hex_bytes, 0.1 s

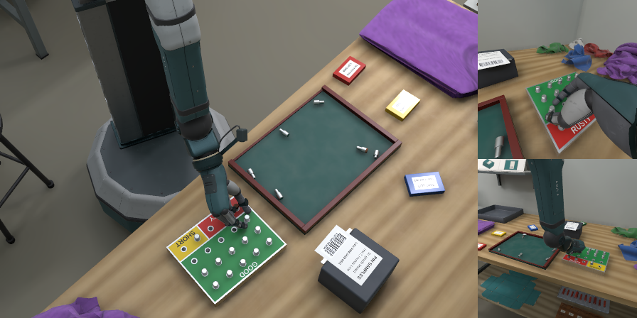R -3 1096 545, 56 82 -13, -22 -1 -98, 11, tips 15 28 124, 16 63 126, 7 44 67. Camera 1133, -1 84 54, 100 1 0

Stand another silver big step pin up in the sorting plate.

84B7E17B48077EA7BFCF67FE817800800800800800800800
